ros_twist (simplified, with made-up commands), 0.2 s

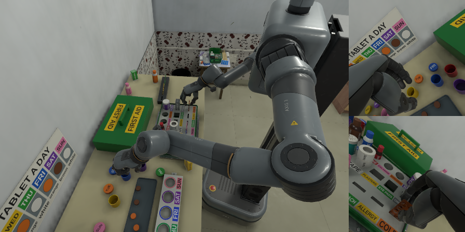R 401 -22 84, 6 8 -100, 92 38 8, 16, tips 17 30 124, 25 63 125, 6 63 125, -13 40 66. L 440 500 193, 0 0 -100, -95 -30 0, 29, tips 17 -24 124, 26 -70 125, 6 -69 125, -13 -40 66. Base. Camera 147 749 833, 28 -63 -73, -92 -39 -2

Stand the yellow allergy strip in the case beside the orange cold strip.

right_twist: {linear: {x: 0.009, y: -0.006, z: 0.105}, angular: {x: 0.00, y: 0.00, z: 0.00}}
right_gripper: {position: 0.019}
right_thumb: {thumb_x: -0.001, thumb_y: -0.010, thumb_z: 0.000}
right_index: {index_x: -0.002, index_y: 0.014, index_z: 0.000}
right_middle: {middle_x: 0.000, middle_y: 0.010, middle_z: 0.000}
right_ring: {ring_x: 0.000, ring_y: 0.000, ring_z: 0.000}
left_twist: {linear: {x: 0.000, y: 0.000, z: 0.000}, angular: {x: 0.00, y: 0.00, z: 0.00}}
left_gripper: {position: 0.029}
left_thumb: {thumb_x: 0.000, thumb_y: 0.000, thumb_z: 0.000}
left_index: {index_x: 0.000, index_y: 0.000, index_z: 0.000}
left_middle: {middle_x: 0.000, middle_y: 0.000, middle_z: 0.000}
left_ring: {ring_x: 0.000, ring_y: 0.000, ring_z: 0.000}
cmd_vel: {linear: {x: 0.000, y: 0.000}, angular: {z: 0.00}}
